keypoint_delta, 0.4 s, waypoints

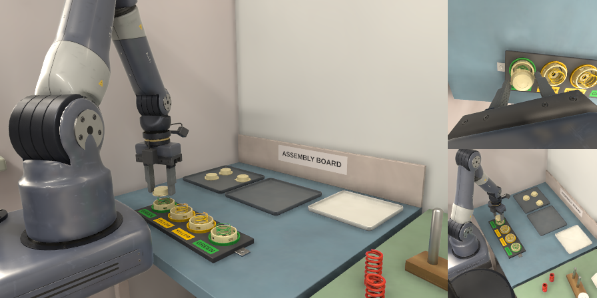R -174 298 856, 0 100 0, 90 0 -44, 53. Base. Camera 365, -1 23 97, 100 4 0

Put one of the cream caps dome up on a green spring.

R500500502504500498496500502 B500500500
